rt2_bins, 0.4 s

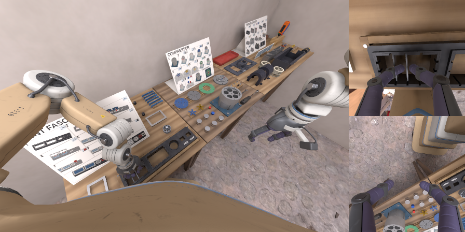R 293 -302 252, 0 0 -100, -9 100 0, 50, tips 0 -34 146, 0 33 147. L 176 197 38, -10 -1 -99, 67 -74 -6, 8, tips 0 13 146, 0 -12 146. Base. Camera 89 5 648, 58 5 -81, 8 -100 0

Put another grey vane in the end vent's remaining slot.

0 128 128 128 128 128 128 154 128 128 128 128 128 128 134 130 163 130 111 147 236 128 128 128 128 128 128 128 128 128
